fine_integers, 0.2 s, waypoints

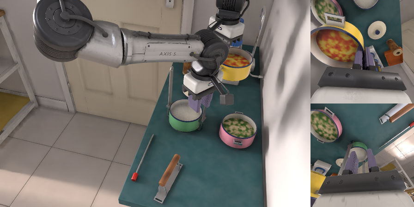R 432 -196 180, 0 0 -100, -32 -95 0, 26. L 393 1 237, 0 1 -100, -94 33 1, 6. Base. Camera 653 -719 681, -43 60 -67, 81 59 1
43163,-19620,17991,30993,-5134,-60,2592,39301,148,23731,-18144,25633,119,594,0,0,0

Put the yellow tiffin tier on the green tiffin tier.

46221,-20255,16896,30463,-7685,-56,2592,38849,-968,25157,-15825,27135,51,0,-10,-4,0
